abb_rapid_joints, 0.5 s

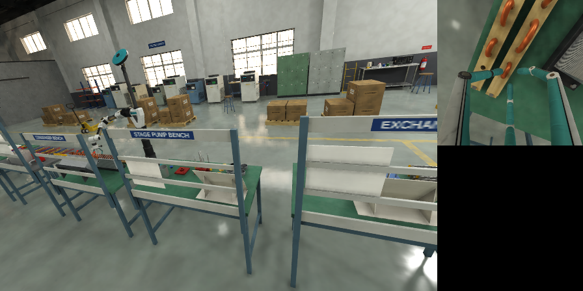R joints 47 74 -78 98 73 -63 27, 450 -514 33, 0 0 -100, 100 -1 0, 38, tips 0 -26 200, 22 13 199, -22 13 199. Torso joints 443. Base. Camera 2020 2133 1079, -83 -37 -41, -35 93 -13
MoveAbsJ [47.5,74.3,-77.6,98.4,73.4,-63.1,27.4], vmax, fine, tool0;
g_MoveTo 38.3;
Set_thumb [0.0,-25.5,199.6];
Set_index [22.4,12.9,199.4];
Set_middle [-21.8,12.7,199.3];
Set_torso [442.8];
Set_base [0.0,0.0,0.0];

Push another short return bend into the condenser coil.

MoveAbsJ [46.8,73.6,-77.9,97.4,72.9,-62.2,27.3], vmax, fine, tool0;
g_MoveTo 38.1;
Set_index [22.2,12.4,199.3];
Set_middle [-21.8,12.8,199.2];
Set_base [0.1,0.0,0.0];
